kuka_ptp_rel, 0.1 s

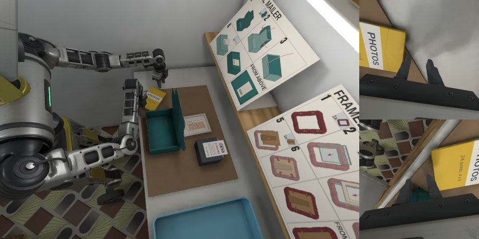R joints 46 -10 -72 72 35 -100 119, 382 102 40, 8 -9 -99, 74 67 0, 34. L joints 44 20 -27 60 36 -92 -37, 555 260 38, 5 -7 -100, 74 67 0, 36. Torso joints 451. Base. Camera 331 -406 865, 25 41 -88, 93 -36 10

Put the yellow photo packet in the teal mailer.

R: PTP_REL {A1 0.10, A2 -0.72, A3 -0.05, A4 -2.05, A5 -0.17, A6 1.17, A7 -0.66}
L: PTP_REL {A1 -0.94, A2 0.01, A3 -0.24, A4 1.14, A5 -0.36, A6 0.36, A7 0.43}
